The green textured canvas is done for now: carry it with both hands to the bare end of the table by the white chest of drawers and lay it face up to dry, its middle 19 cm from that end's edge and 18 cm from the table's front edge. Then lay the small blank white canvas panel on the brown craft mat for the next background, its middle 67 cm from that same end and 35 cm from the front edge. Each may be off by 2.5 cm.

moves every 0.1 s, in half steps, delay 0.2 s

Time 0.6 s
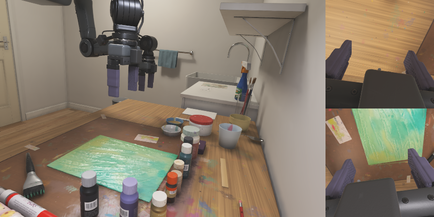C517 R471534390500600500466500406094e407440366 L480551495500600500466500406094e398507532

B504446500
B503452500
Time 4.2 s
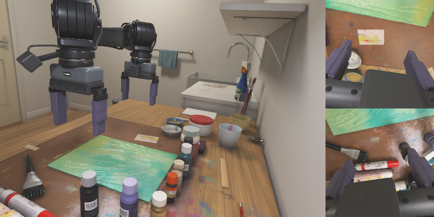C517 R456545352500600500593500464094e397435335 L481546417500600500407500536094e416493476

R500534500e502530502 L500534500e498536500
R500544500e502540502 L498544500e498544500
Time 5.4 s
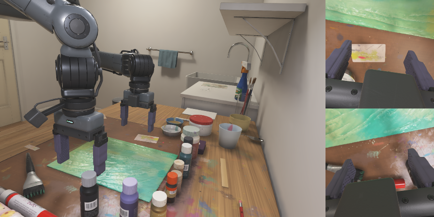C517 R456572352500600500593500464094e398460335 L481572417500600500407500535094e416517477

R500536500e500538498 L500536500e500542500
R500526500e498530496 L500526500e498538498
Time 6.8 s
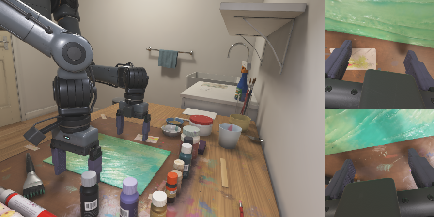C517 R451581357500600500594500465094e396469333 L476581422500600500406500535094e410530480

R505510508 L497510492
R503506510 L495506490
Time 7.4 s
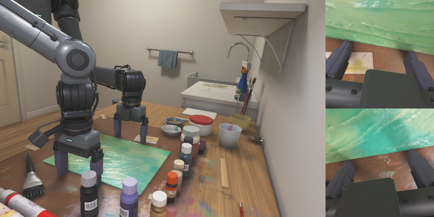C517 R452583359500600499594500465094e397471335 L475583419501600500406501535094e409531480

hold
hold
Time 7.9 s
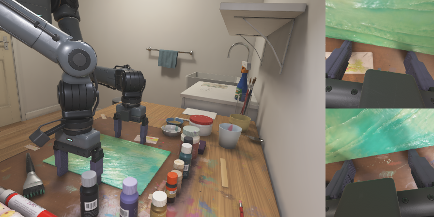C517 R452583359499600498594500465094e397471336 L475583419501600501406500535094e410531480

hold
R503494516 L493496493
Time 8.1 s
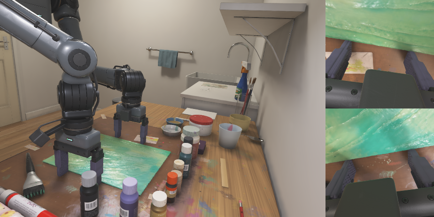C517 R452583359499600498594500465094e397471336 L475583419501600501406500535094e409531481

R503482518 L491484493e490504499
R495462518 L485462493
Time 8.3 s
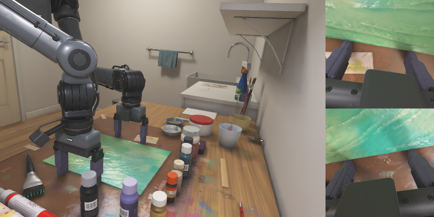C517 R452583359499600498594500465094e397471336 L475583419501600501406500535094e409531481

R483446519 L474446496
R460444529 L450444504
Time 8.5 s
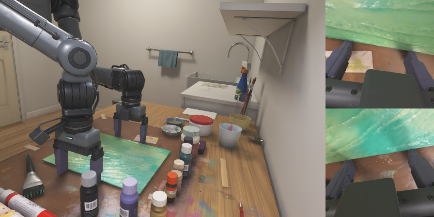C517 R451582360499600498594500465094e397470335 L474582420500600502406500535094e409532481

R437452539e463468463 L425452514
R419470545e461478465 L409470521e441528537
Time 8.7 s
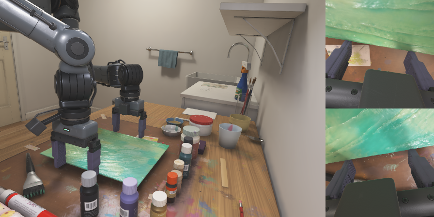C517 R448575361499600498594500465094e393466330 L471575421501600501406500535094e405534483

R415484547e461490469 L405486522
R419494545 L409494521
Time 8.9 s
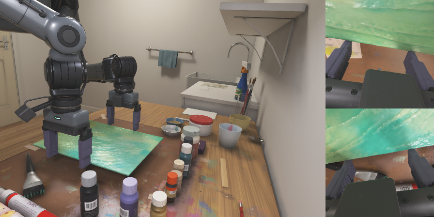C517 R440571364500600497594499465094e389463326 L462570424500600502406500535094e399537488

R429496542 L417498519
R449498534 L439498509
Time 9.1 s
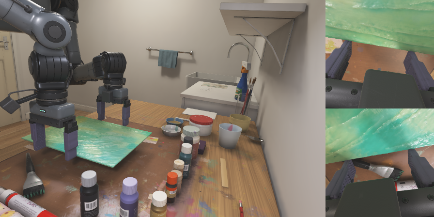C517 R432570366500600497594499465094e387462325 L455570427500600502406500535094e396539490

R472498526 L462498501
R493496519 L483496493
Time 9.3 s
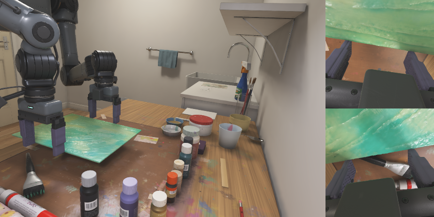C517 R423570370500600497594499465094e383463323 L446570430500600502406500535094e390541495

R503496514
hold
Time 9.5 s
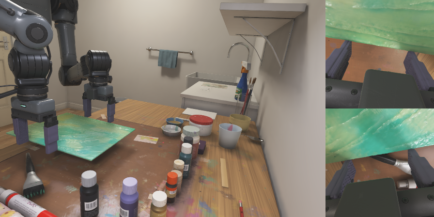C517 R419570371500600497594499465094e382463322 L442570432500600502406499535094e387541498

hold
B500502500
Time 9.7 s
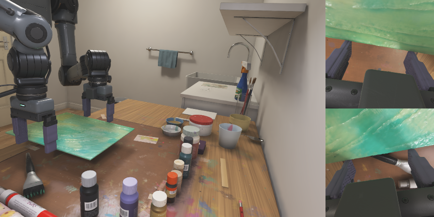C517 R419570371499600497594500465094e382463322 L442570432500600502406499535094e387541498

B500508500
B500517500
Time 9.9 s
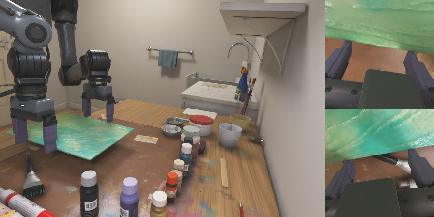C517 R419570371499600497594500465094e382463322 L442570432500600502406499535094e387541498

B500526500
B500534500
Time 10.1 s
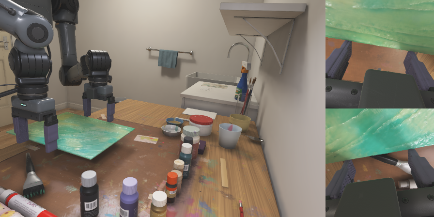C517 R420570374499600497594500465094e383463325 L443570434500600502406499535094e388541501

B500541500
B500547500
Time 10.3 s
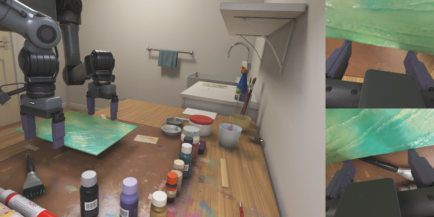C517 R422570379499600498594500465094e384463328 L444570440500600502406499535094e389541504

B500553501
B500558501
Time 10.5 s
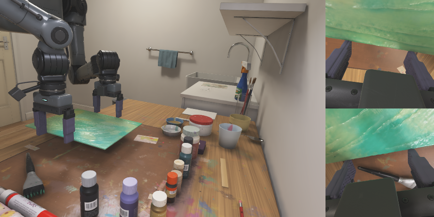C517 R426570391499600497594500465094e389463342 L449570451500600502406499535094e394541518

B501562500
B501565500
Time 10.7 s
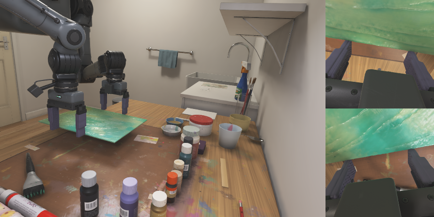C517 R429570400499600497594500465094e391463347 L452570460500600502406499535094e396541523

B500567500
B500568500
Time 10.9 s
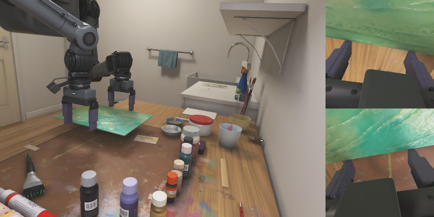C517 R436570417499600498594500465094e399463367 L458570477500600502406499535094e404541543

B500568501
B500567501
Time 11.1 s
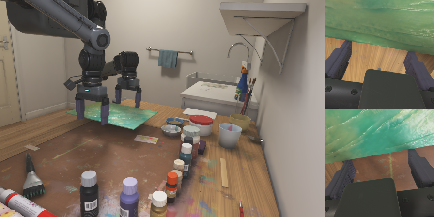C517 R441570431499600498594500465094e404463382 L464570492500600502406499535094e409541558

B500565500
B500561500
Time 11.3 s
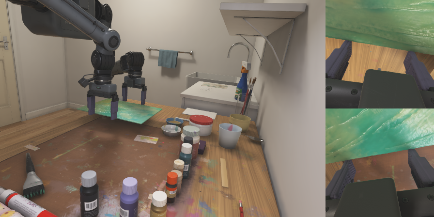C517 R445570442499600498594500465094e407463389 L468570503500600502406499535094e412541565

B500556500
B500551500
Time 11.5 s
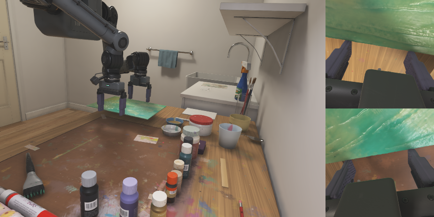C517 R451570459499600498594500465094e414463409 L474570520500600502406499535094e419541585

B501545500
B501538501
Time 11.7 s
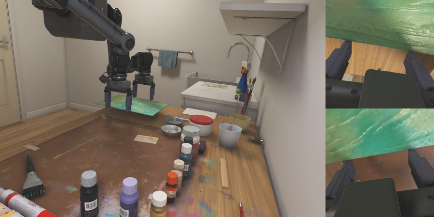C517 R455570470499600498594500465094e418463420 L478570531500600502406499535094e423541596

B500531501
B500523500
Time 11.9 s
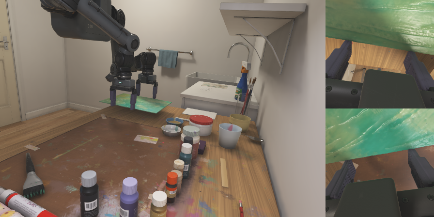C517 R458570479499600498594500465094e421463428 L481570539500600502406499535094e426541604

B500514500
B500506500
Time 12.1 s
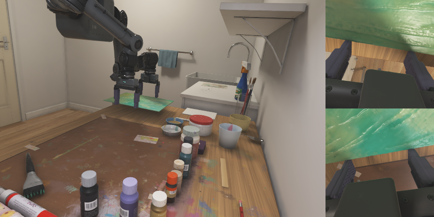C517 R460570484499600498594500465094e423463434 L483570544500600502406499535094e428541610

hold
hold
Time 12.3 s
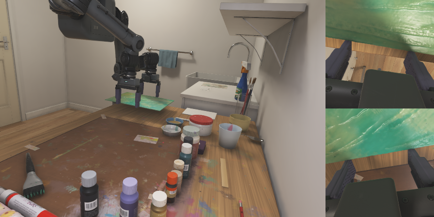C517 R461570485499600498594500465094e424463435 L483570546500600502406499535094e428541611

hold
hold
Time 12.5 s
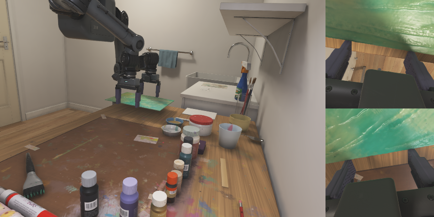C517 R461570485499600497594500465094e424463435 L483570545500600502406499535094e428541611

R505506512 L497506486
R505516508 L495516482
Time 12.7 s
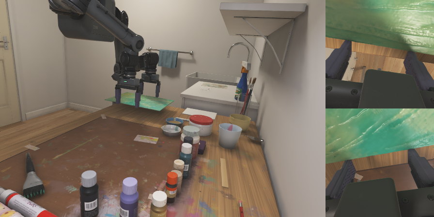C517 R461570485499600498594500465094e424463435 L483570545500600502406499535094e428541611

R502530504 L492530479
R502540502 L492540477
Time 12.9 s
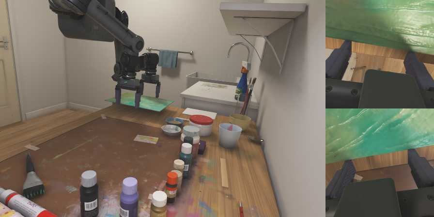C517 R460571484499600497594500465094e424464435 L483571545500600502406499535094e428541611

R502544504 L492544479
R504540506 L494540480
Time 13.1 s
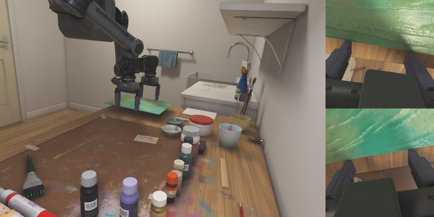C517 R460576483499600498594500465094e423467435 L482577543500600502406499535094e428542612

R507528509 L497526484
R507516511 L497514486
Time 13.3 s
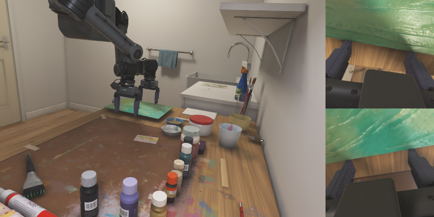C517 R460581482499600498594500466094e423470435 L482581543500600502406499534094e428542612

R507506511 L497506488
R505502514 L495504488
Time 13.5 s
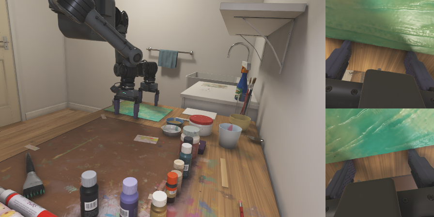C517 R460583482499600498594500466094e423471436 L482583543500600502406499534094e427542612

R505502514
hold
hold
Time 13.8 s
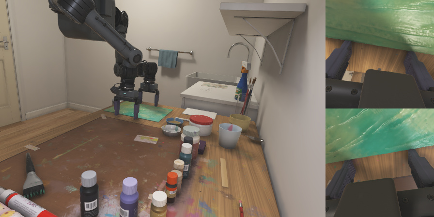C517 R460583482499600498594500466094e423471436 L482583542500600502406500534094e427542612

R503502508506500500478 L498504494496500500478
R500502502 L500502500
R497496492 L503496508
